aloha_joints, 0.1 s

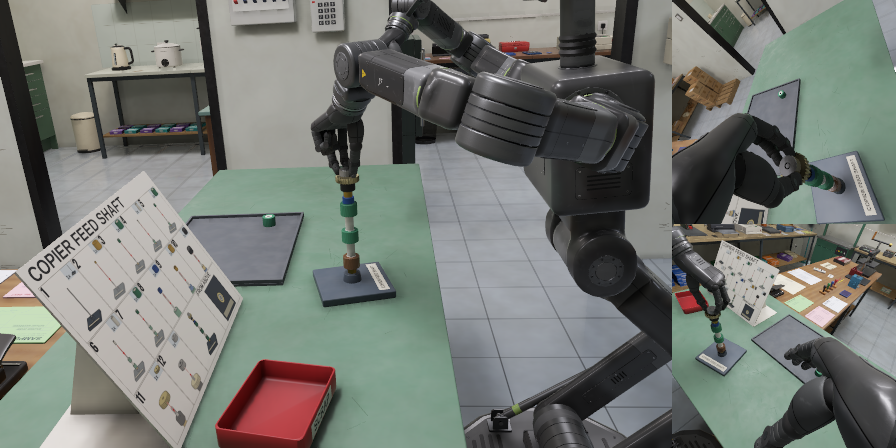R joints 121 71 -79 118 115 -73 39, 376 -193 338, -16 39 -91, 92 39 0, 96, tips 15 -12 123, 21 106 124, 4 106 125, -13 107 122, -28 104 102. L joints 117 52 -95 109 109 -60 -2, 452 130 242, 0 0 -100, -52 85 0, 18, tips 19 -30 124, 24 -64 126, 5 -62 125, -10 -43 56, -22 -42 51. Torso joints 251. Base. Camera 364 1199 540, 10 -93 -35, -99 -8 -6
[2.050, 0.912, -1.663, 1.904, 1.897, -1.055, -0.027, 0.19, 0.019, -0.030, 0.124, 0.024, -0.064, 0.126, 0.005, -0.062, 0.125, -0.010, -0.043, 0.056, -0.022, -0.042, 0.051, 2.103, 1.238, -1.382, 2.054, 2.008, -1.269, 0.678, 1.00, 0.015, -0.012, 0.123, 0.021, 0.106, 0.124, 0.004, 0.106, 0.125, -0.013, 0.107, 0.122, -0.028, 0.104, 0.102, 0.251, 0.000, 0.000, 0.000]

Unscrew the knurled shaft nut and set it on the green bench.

[2.052, 0.911, -1.664, 1.906, 1.895, -1.056, -0.024, 0.03, 0.023, -0.060, 0.111, 0.021, -0.046, 0.119, 0.005, -0.050, 0.119, -0.010, -0.043, 0.056, -0.021, -0.041, 0.052, 2.103, 1.238, -1.382, 2.054, 2.008, -1.269, 0.679, 1.00, 0.015, -0.012, 0.123, 0.021, 0.106, 0.124, 0.004, 0.106, 0.125, -0.013, 0.107, 0.122, -0.028, 0.104, 0.102, 0.251, 0.000, 0.000, 0.000]
